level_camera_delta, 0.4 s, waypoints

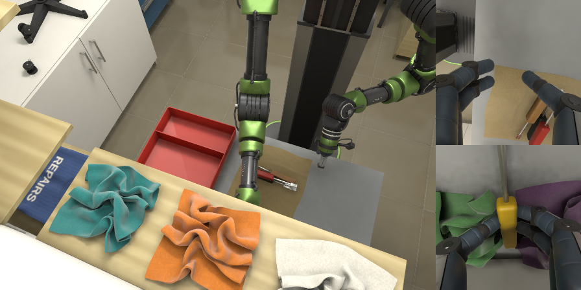R -79 1159 219, -10 94 -34, 96 0 -27, 16, tips 0 -17 144, 12 16 146, -12 16 146. L 295 1102 534, 0 100 0, -29 0 -96, 34, tips 0 26 146, 12 -26 147, -12 -25 146. Base. Camera 1183, -7 88 48, 100 8 0

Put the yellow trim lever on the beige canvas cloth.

R554464624500487500485t500519491i500484493m500484494 L500500501500500500501t500500500i500500500m500500500 B500500500
